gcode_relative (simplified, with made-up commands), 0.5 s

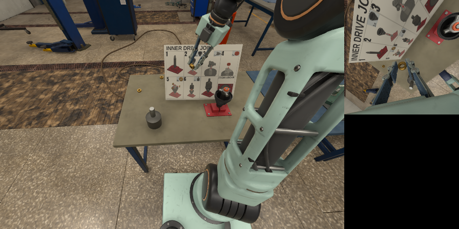R 544 29 277, 19 26 -94, -61 -72 -33, 28. Base. Head 0 53. Camera -6 135 589, 61 0 -79, 0 -100 0

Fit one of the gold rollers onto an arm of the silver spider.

G91 G1 X-23.1 Y-136.1 Z-25.4 A5.6 B15.8 C-4.6 S0.0
